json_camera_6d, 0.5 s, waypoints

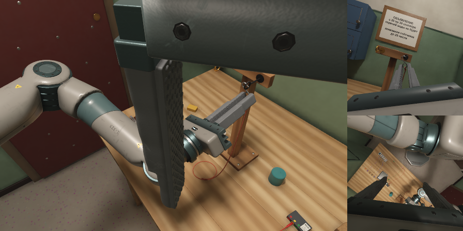R 66 65 147, 4 72 69, -95 -19 26, 128. L 174 -39 541, 78 -58 26, 45 23 -86, 17. Camera 1520, -5 -72 -69
{"right": {"position": [0.066, 0.065, 0.147], "rotation": [-0.322, 0.668, -0.671, -0.946, -0.194, 0.261], "gripper": 0.128}, "left": {"position": [0.174, -0.039, 0.541], "rotation": [-0.441, -0.784, -0.437, 0.453, 0.226, -0.863], "gripper": 0.017}}

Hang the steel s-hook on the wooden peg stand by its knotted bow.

{"right": {"position": [0.066, 0.065, 0.147], "rotation": [-0.322, 0.669, -0.670, -0.946, -0.193, 0.262], "gripper": 0.128}, "left": {"position": [0.175, -0.034, 0.549], "rotation": [-0.276, -0.672, -0.688, 0.557, 0.471, -0.684], "gripper": 0.000}}
